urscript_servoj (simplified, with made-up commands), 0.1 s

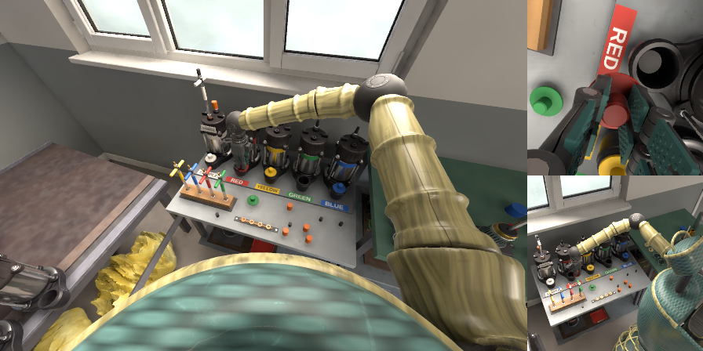R joints 98 9 62 84 -78 -65 -5, 762 126 150, -2 0 -100, 96 -26 -1, 20. Torso joints 660. Base. Camera 127 2 824, 64 2 -77, 3 -100 0
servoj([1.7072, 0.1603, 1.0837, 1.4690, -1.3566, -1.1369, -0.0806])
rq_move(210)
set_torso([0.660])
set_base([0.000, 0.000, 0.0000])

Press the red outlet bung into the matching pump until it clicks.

servoj([1.6761, 0.0883, 1.0968, 1.3282, -1.3379, -1.1515, -0.1393])
rq_move(227)
set_torso([0.661])
set_base([0.000, 0.000, 0.0001])
